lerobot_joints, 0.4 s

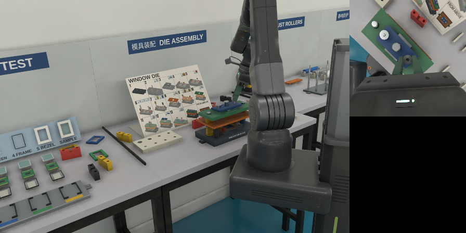R joints 65 26 99 25 53 -95, 251 -363 169, 34 8 -94, 25 -97 1, 23. Torso joints 464. Base. Camera -31 966 600, 38 -86 -35, -92 -38 -7
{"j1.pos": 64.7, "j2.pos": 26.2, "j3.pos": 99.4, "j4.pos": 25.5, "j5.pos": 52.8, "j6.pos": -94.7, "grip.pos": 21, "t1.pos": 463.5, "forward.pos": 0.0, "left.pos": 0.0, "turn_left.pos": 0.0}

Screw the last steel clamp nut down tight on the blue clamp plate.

{"j1.pos": 64.7, "j2.pos": 27.1, "j3.pos": 99.8, "j4.pos": 25.9, "j5.pos": 51.7, "j6.pos": -95.5, "grip.pos": 0, "t1.pos": 463.5, "forward.pos": 0.0, "left.pos": -0.1, "turn_left.pos": 0.0}
